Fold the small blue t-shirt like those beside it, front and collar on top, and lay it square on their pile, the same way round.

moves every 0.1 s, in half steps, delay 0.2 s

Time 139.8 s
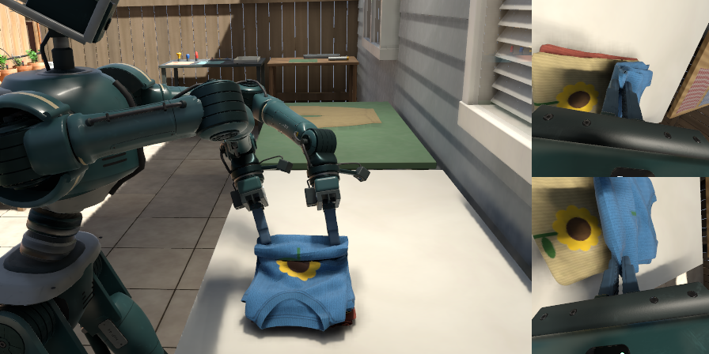C517 R497622513524584451493451413007e480544472 L533621510511586450493451413007e486561599

R501516518 L501518518
R501516518 L501516518498500500500
L501510512
R500502504
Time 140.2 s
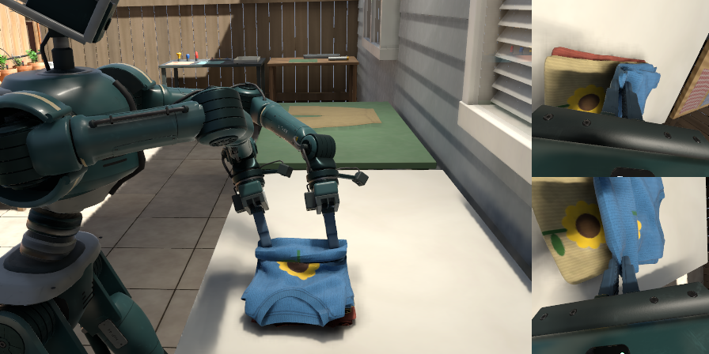C517 R497625517524583450493450413007e479547476 L533625514511585449493450414007e485563602

hold
hold
hold
hold
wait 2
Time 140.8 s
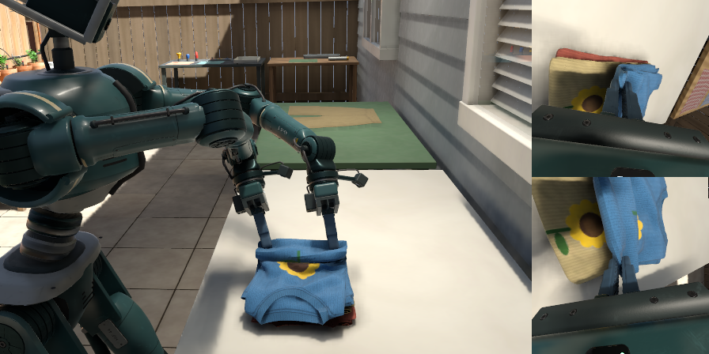C517 R497626517524583451493451413007e479548477 L533625514511585449493450414007e485563602

hold
R500500500498500502500
hold
hold
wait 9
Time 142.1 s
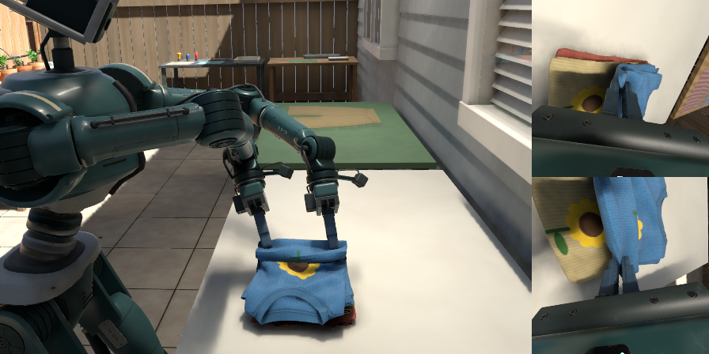C517 R497626517524583450493450414007e478548477 L533625514511585449493450414007e485563602

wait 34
R502502504502502500500 L502500504502500500500
R503504510 L503502508
R503504512504500500500 L503504510504502500500
R503504512504500500500 L503504512504500498500
R503504512504500500500 L503504510504500498500
R503504512504500498500 L503504510
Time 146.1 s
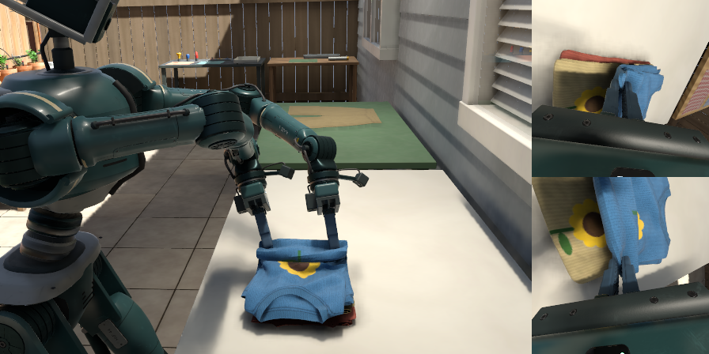C517 R498627519523585452493452413007e478549478 L534626516511587451493452413007e485563603

R503504512504500498500 L503504510502500500500
R503504512504500500500 L503504512504500500500
R503504512504500500500 L503504512504500500500
R503504512504500500500 L503504510504500500500
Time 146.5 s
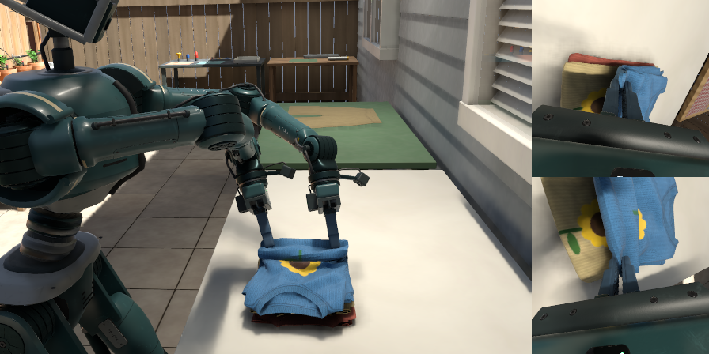C517 R499627522524586454492455411007e478550479 L535627519512588454493454411007e484562603

hold
R502500502502500500500
hold
hold
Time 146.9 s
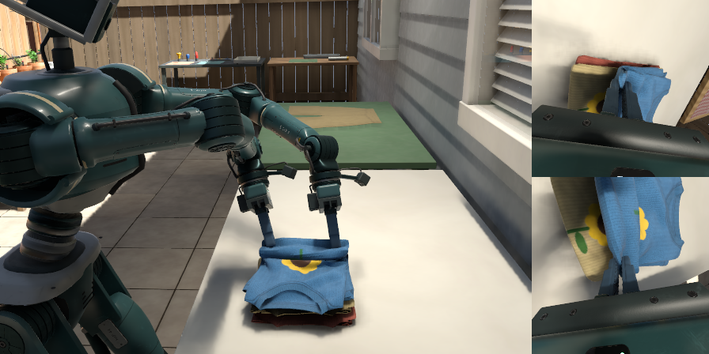C517 R499628524523587456493457410007e478550479 L535628520512589456493456410007e484562603

hold
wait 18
R496500500500500498500 L496500502
R492500499 L494500504498500498500
R492498501500498498500 L494500502
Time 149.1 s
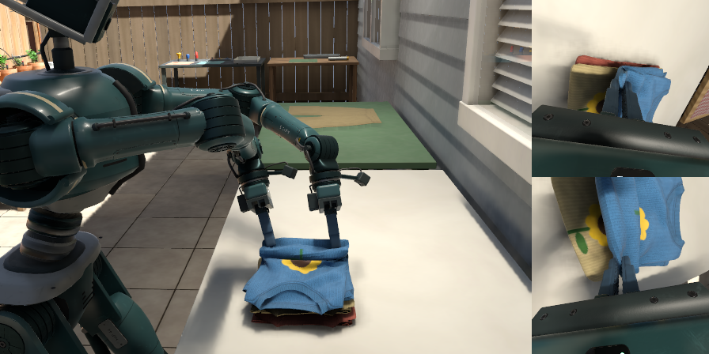C517 R499628524524587457492458410007e478550479 L535628520512589456493456410007e484562603

R494498502 L494500502500500500508
R496498500502500500500 L496500502502500500500
R498498500504500500513 L500498500504500500511
R500498502504500500500e503502488 L500498500506500500500
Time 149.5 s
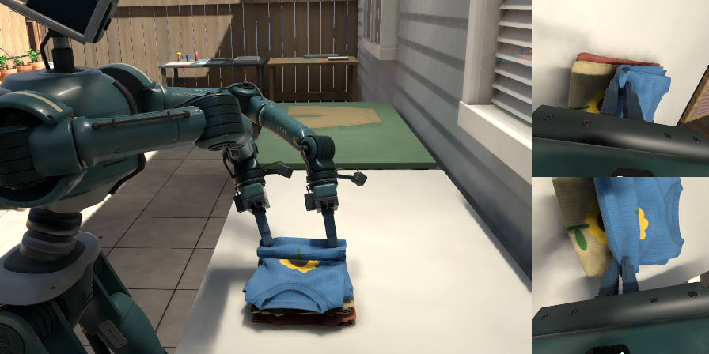C517 R498628524525587457493458410007e478549479 L534628521512589455492456410009e484562604

R500496502506500498527e505504486 L500498500506500498521e504486494
R500496500508500499500e505498482 L500496500508500499500
R500496500510500501531 L500494500512500499532
R500496500512500501500 L500496500512500499500
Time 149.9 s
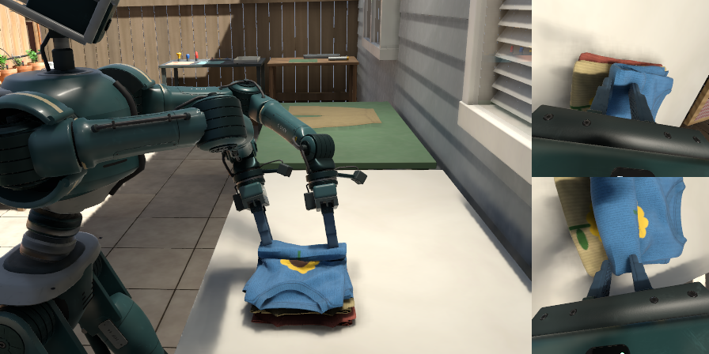C517 R498627524525589462492463408038e479549476 L534627521513591460492461408038e485559603

R500496500512500499531 L500496500512500499531
R500496500512500499500 L498496500514500499500
R500496500512500499523 L500496500514500499524
R502496500510500499500 L500496500512500501500
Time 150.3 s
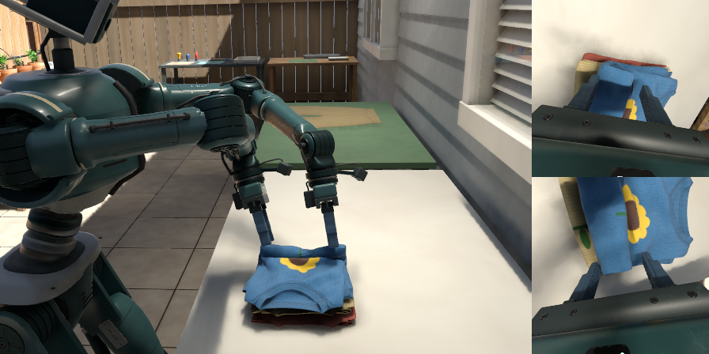C517 R498626524526592470492471405074e480548471 L534626521514594470492471405074e487556599

R502496500510500499507 L500496502510500501507
R500496502508500499500 L500496500508500499500
R500496500506500500500 L500496500508500499500
R500498500506500500500 L500496500508500501500
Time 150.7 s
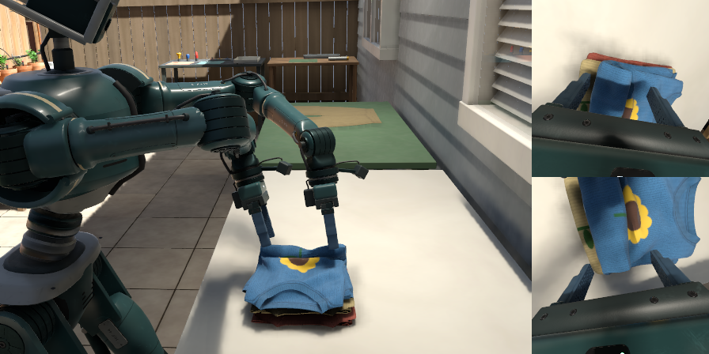C517 R498625524527594477492479403090e481547467 L534625521514596477492478403090e488554596

R500498500506500500500 L500498500506500500500
R500498500504500500500
L500500500
hold
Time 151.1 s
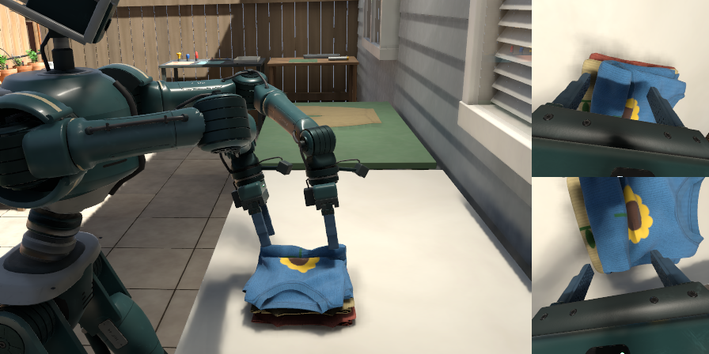C517 R498625524526595481492483402090e481547464 L534624521514597482492483402090e489553594

hold
R500502500516500499500 L498502500514500499500
R502502498530500498500 L498504500530500498500
R502502496534500498500 L498502498536500498500
R502502500534500498500 L498500500534500498500
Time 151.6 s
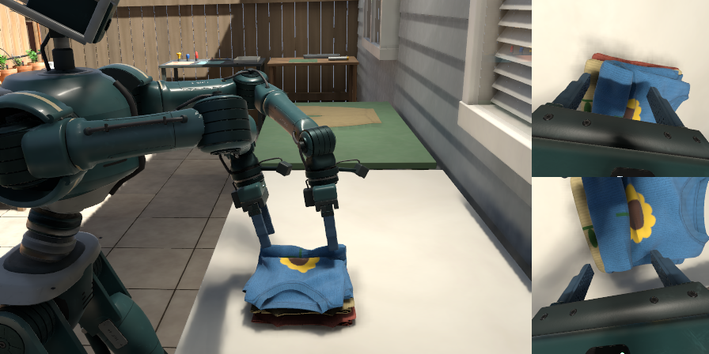C517 R498625524527596492492494401090e482547458 L533625521515599492492494401090e490551589

R500502502532500500500 L498500502532500498500
R500500500528500500500 L498502502530500498500
R502500498526500498500 L498502500526500500500
R502502500524500498500 L500502502524500500500
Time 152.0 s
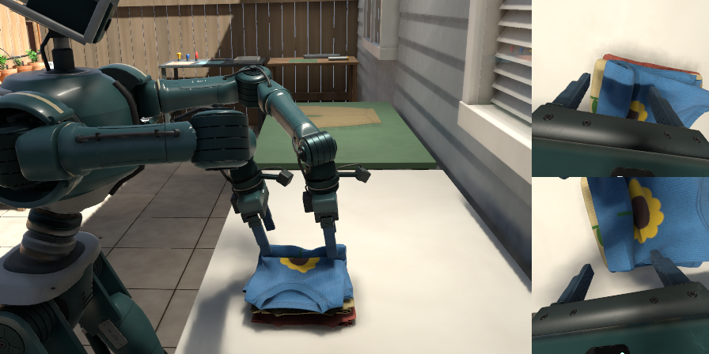C517 R498625524528595515492518402090e481551444 L533625521516597517492519402090e492549576

R502502500522498499500 L500502502522500499500
R502500500520498499500 L498502500518500499500
R500500500514500499500 L498500500514500499500
R500500500510500499500 L500500502512500499500
